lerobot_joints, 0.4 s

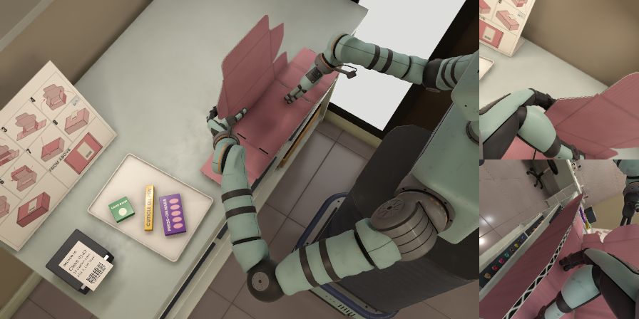R joints 19 22 -18 100 73 -81 -38, 463 -129 832, 32 -2 -95, 17 98 4, 81, tips 12 -11 103, 19 90 104, 4 89 105. L joints 38 54 -36 103 81 -45 108, 540 132 1006, 8 -95 -30, -85 -23 48, 72, tips 12 2 105, 19 -80 106, 3 -84 105. Torso joints 297. Base. Camera 171 651 2162, 21 -33 -92, -81 -58 2
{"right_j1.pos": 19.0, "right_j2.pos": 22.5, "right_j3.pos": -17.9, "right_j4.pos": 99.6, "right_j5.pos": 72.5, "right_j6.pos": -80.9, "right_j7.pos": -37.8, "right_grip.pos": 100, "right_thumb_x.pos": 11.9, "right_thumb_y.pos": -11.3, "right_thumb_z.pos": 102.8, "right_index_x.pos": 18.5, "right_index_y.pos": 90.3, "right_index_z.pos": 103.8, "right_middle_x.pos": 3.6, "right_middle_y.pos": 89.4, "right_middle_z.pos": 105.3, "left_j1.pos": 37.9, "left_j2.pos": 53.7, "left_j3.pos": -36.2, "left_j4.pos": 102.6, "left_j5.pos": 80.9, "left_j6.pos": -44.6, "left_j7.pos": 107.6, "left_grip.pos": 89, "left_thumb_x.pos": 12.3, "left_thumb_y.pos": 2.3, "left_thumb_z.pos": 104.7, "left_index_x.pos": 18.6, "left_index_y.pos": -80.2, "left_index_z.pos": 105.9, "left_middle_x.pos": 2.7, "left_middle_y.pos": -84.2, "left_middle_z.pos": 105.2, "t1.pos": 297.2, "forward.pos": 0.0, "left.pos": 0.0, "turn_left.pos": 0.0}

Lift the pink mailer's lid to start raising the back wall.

{"right_j1.pos": 18.6, "right_j2.pos": 21.8, "right_j3.pos": -18.0, "right_j4.pos": 97.8, "right_j5.pos": 71.8, "right_j6.pos": -79.7, "right_j7.pos": -39.3, "right_grip.pos": 92, "right_thumb_x.pos": 25.8, "right_thumb_y.pos": -4.3, "right_thumb_z.pos": 103.8, "right_index_x.pos": 21.6, "right_index_y.pos": 86.8, "right_index_z.pos": 105.0, "right_middle_x.pos": 3.5, "right_middle_y.pos": 89.1, "right_middle_z.pos": 105.3, "left_j1.pos": 26.4, "left_j2.pos": 60.4, "left_j3.pos": -33.4, "left_j4.pos": 118.6, "left_j5.pos": 74.7, "left_j6.pos": -42.0, "left_j7.pos": 112.2, "left_grip.pos": 86, "left_thumb_x.pos": 12.4, "left_thumb_y.pos": 2.4, "left_thumb_z.pos": 104.7, "left_index_x.pos": 17.8, "left_index_y.pos": -80.3, "left_index_z.pos": 105.0, "left_middle_x.pos": 3.8, "left_middle_y.pos": -78.4, "left_middle_z.pos": 105.1, "t1.pos": 296.5, "forward.pos": 0.1, "left.pos": 0.1, "turn_left.pos": 0.0}
